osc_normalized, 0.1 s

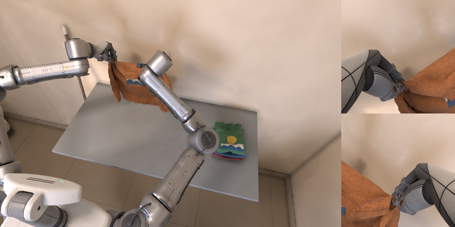R 770 -132 439, 28 11 -96, 95 10 29, 0, tips 19 52 131, 23 63 136, 6 59 135, -11 54 131. L 770 115 441, 28 -11 -96, -95 10 -29, 0, tips 19 -51 132, 25 -64 137, 6 -59 136, -11 -54 132. Base. Camera 2 -356 1104, 60 13 -79, 23 -97 1

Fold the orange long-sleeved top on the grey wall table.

[0.053, 0.002, 0.036, 0.000, 0.000, 0.000, 1.00, 0.000, 0.000, 0.000, 0.000, 0.000, 0.000, 0.000, 0.000, 0.000, 0.000, 0.000, 0.000, 0.053, -0.001, 0.033, 0.000, 0.000, 0.000, 1.00, 0.000, 0.000, 0.000, 0.000, 0.000, 0.000, 0.000, 0.000, 0.000, 0.000, 0.000, 0.000, 0.000, 0.000, 0.000]
